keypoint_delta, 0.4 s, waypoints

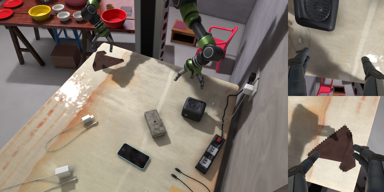R -256 873 1073, -3 94 -34, -100 0 8, 83, tips 0 -51 145, 12 49 147, -12 49 147. L 257 852 775, 0 100 0, -95 0 33, 126, tips 0 75 145, 12 -74 147, -12 -74 147. Base. Camera 1752, 1 78 62, 100 -1 0

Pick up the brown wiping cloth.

R499580504505499499496499499t500500500i500500500m500500500 L500500500500500500500500500
